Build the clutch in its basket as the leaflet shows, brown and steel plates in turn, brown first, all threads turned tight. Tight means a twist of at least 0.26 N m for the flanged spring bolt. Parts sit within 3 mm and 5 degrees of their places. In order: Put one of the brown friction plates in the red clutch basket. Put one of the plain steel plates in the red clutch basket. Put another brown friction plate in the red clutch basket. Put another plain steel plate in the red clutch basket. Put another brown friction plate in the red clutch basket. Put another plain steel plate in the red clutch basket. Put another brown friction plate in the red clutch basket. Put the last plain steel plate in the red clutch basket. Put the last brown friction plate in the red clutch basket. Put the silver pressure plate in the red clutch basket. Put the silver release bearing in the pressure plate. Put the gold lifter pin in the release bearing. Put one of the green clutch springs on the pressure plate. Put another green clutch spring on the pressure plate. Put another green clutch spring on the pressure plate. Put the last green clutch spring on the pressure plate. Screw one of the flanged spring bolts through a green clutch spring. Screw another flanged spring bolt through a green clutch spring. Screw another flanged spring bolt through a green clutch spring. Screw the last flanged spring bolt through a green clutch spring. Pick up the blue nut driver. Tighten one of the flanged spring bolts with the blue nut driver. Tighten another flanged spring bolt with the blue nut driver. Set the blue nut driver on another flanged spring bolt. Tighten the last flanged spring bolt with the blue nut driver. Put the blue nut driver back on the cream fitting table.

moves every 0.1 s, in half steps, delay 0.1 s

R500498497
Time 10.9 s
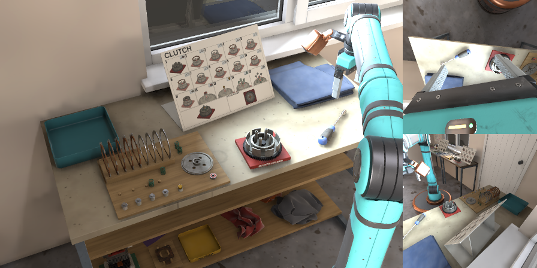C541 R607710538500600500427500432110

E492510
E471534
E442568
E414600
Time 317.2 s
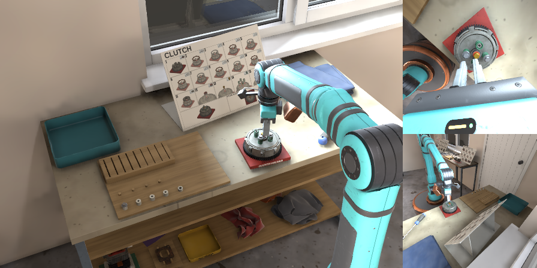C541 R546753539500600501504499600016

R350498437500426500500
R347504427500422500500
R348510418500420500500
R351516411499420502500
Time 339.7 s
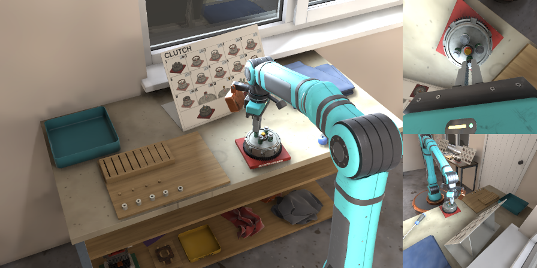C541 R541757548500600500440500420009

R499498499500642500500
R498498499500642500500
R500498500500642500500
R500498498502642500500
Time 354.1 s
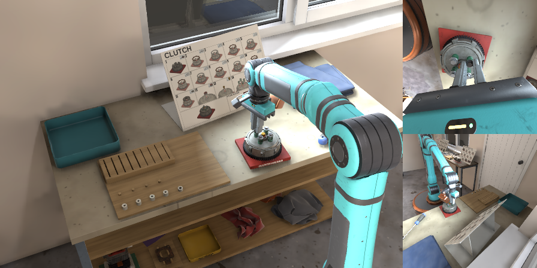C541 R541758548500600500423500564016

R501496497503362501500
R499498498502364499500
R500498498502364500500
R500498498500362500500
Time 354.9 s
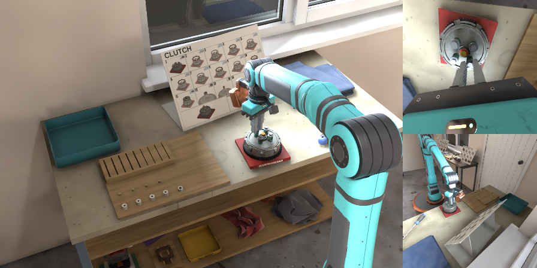C541 R541758548500600500432500427016

R501498497500362500500
R499498498500362500500
R500498498500364500500
R500498498500364500500
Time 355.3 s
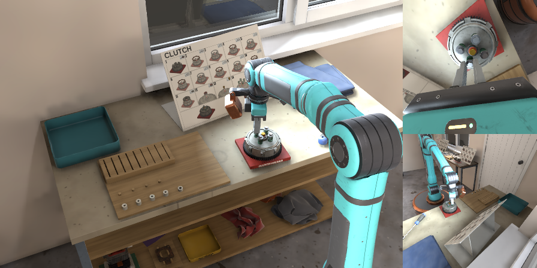C541 R541758548500600500516500401016

R501498498500362500500
R501498498500370500500
R500496497500406500500
R500496497500458500484
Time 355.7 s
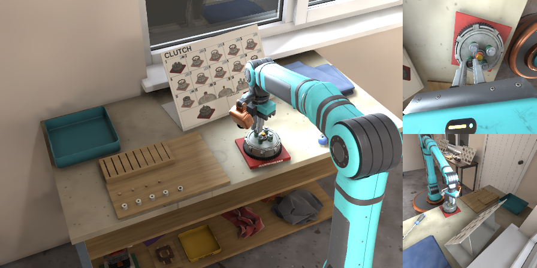C541 R541758548500600500575500434016

R501496497500530500500
R499498498500588500500
R499498498500626500500
R500498497500640500500
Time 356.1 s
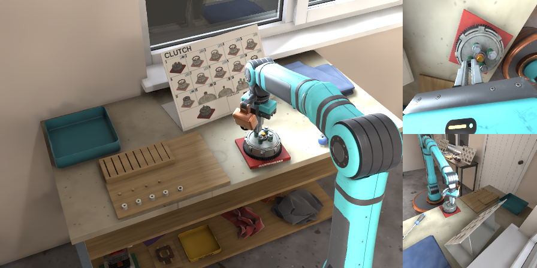C541 R541758548500600500575500434009

R500498497500644500500
R499498497500644500500
R499498498500642500500
R498498498500642500500
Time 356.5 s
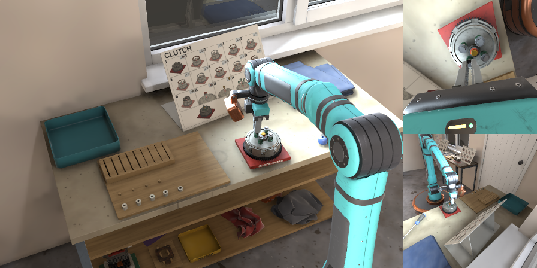C541 R541758548500600500493500400009

R500498498502644500500
R499498498502644499500
R499498498503644501500
R499498499501642501500
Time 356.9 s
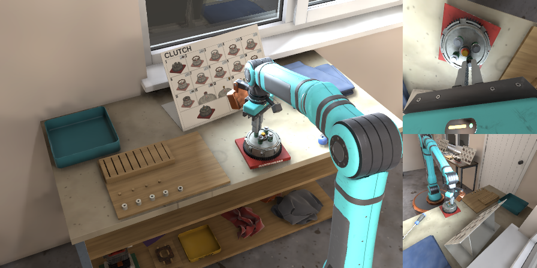C541 R541758548500600500428500431009

R500498500502642501500
R500498500500644500500
R500498500500644500500
R500498500500644500500
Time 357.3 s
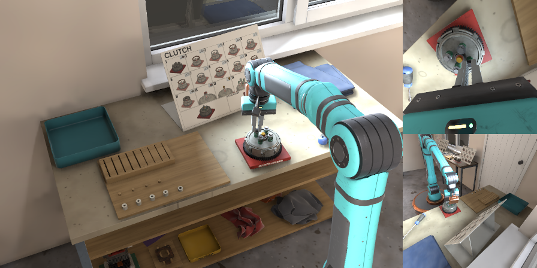C541 R541758548499600500400499507009

R500498500500642500500
R500498500500642500500
R500498500500644500500
R501498498500642500500
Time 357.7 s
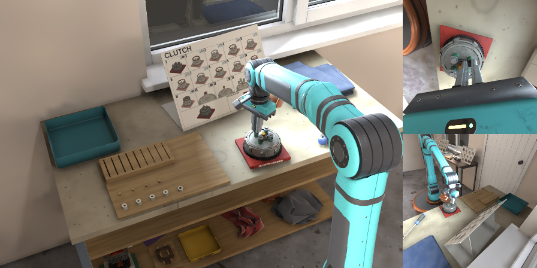C541 R541758548499600500447500585009

R501498498500632500500
R500498498500618500500
R500498498500604500500
R500498498498594500500
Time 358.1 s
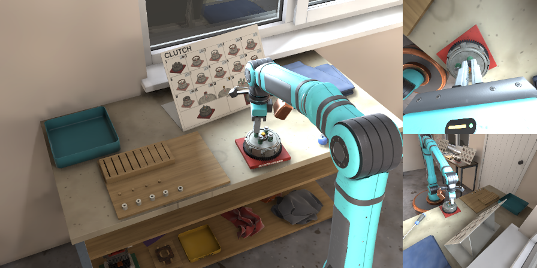C541 R541758548499600501520499598009

R501498498498586501500
R501498497498584501500
R501498497500584500500
R500498497500580500500
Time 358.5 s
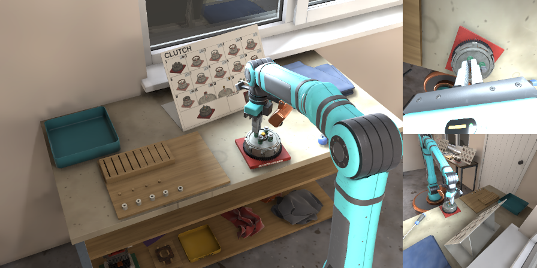C541 R541758548499600500565500576009

R500498497500556500500
R500498497500530500500
R499498497500492500500
hold
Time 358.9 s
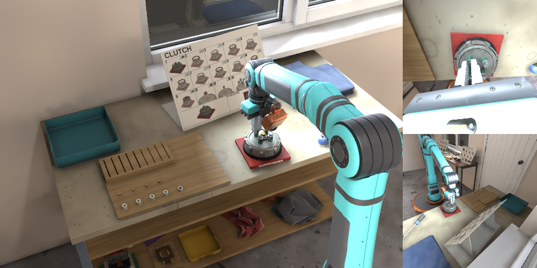C541 R541758548500600501585500553009

hold
hold
hold
R500498497500498500510
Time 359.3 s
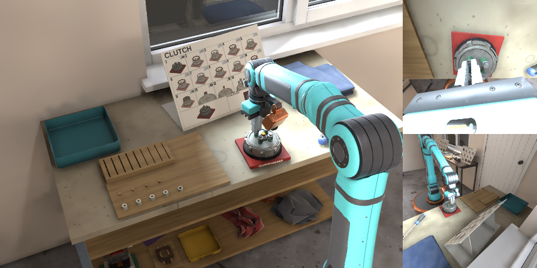C541 R541758548500600500581500558009

R500498497500500500507
hold
hold
R501494498
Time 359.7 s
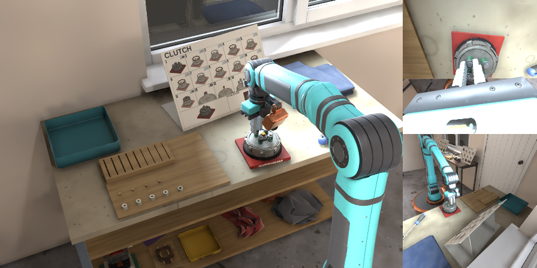C541 R541758548500600500581500558016

R501488498500498500500
R507480497500494500500
R527472497501478498500
R554468495500456497500
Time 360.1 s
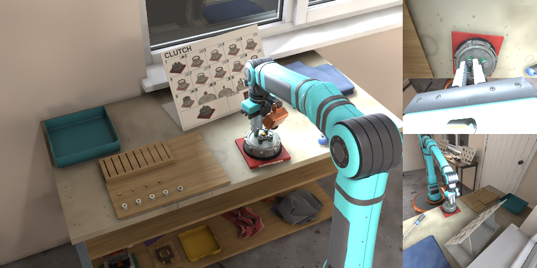C541 R541757548500600500581500559016

R589474496500426497500
R616484496498402496534
R633494496499388493500
R639502497498384489500
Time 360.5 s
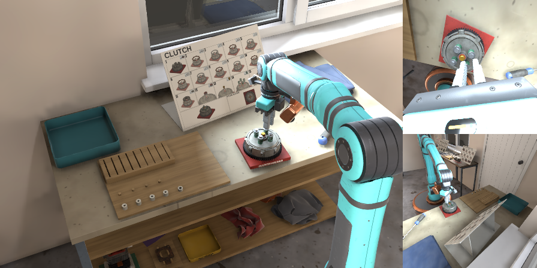C541 R553753548501600500555500584020

R644512505500380485500
R645522514503376479500
R648530524508374471500
R646536529514374467500
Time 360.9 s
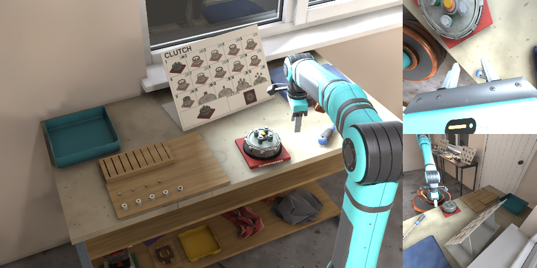C541 R577754549507600502488499599050

R633540529518386468500
R616544528522400471500
R584542520520426478500
R552540514514454486500
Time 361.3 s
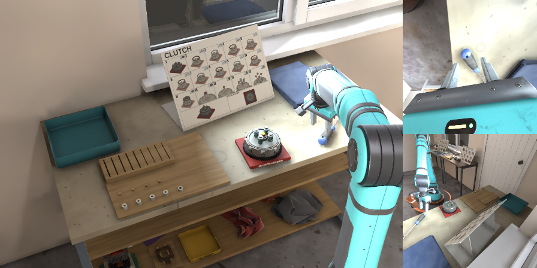C541 R602762554517596522424499565050

R525528506508476491500
hold
hold
hold
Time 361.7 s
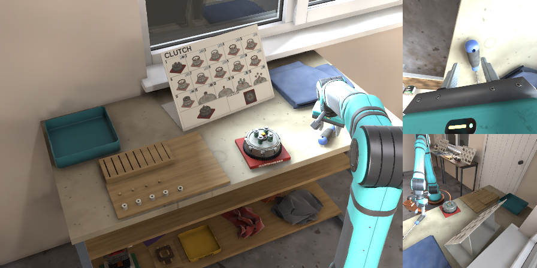C541 R607767556517594528415500552050

E500499
E500486
E500459
E500429
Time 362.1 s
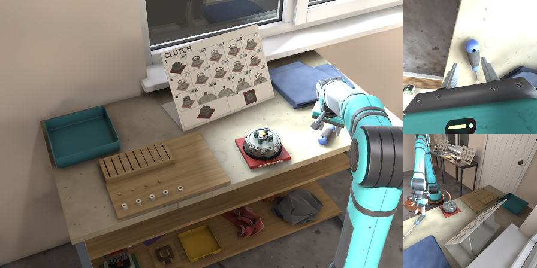C541 R607767556518594529415500552050

E500411
E500415
E500440
hold
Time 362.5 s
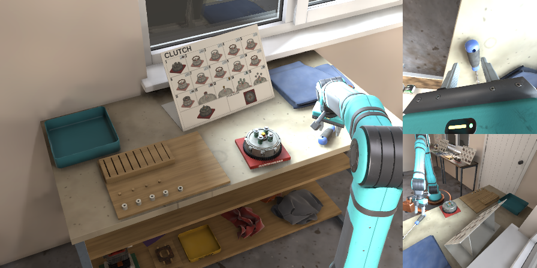C541 R607767556518594529415500552050

hold
hold
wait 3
R495500499500504500500
R489504502500506500500
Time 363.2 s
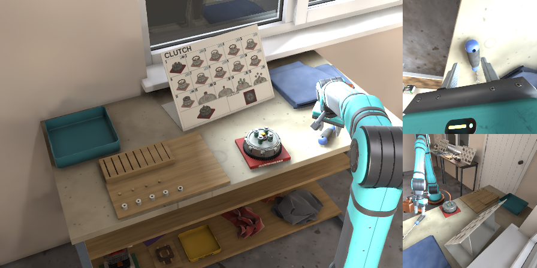C541 R607767556518594529415500552050

R488514507500508500500
R490524511500508500500
R496536512
R503542512501504502500
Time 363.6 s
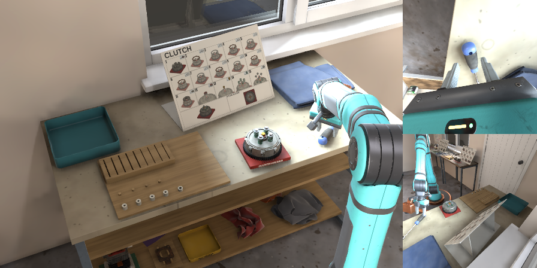C541 R605770557519594528417500556050

R505542511
R506534508
R505518504
R503506501
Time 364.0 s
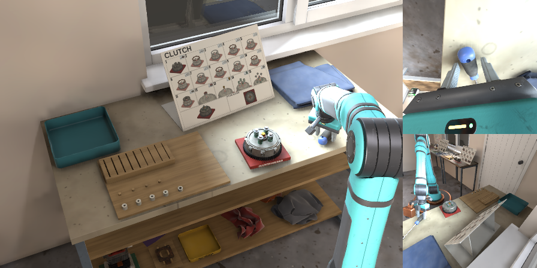C541 R605777559519594528418499557050

hold
hold
R499498498500500500460
R499498498500500500460
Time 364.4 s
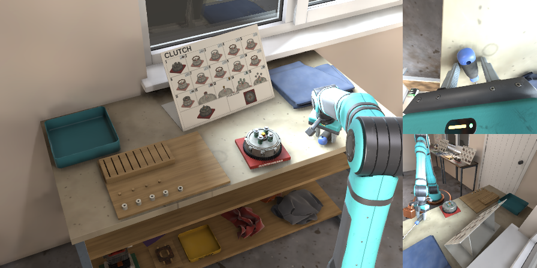C541 R606778560519594528418499557039

R499498498500500500461
hold
R501496497
R501488497
R501476497
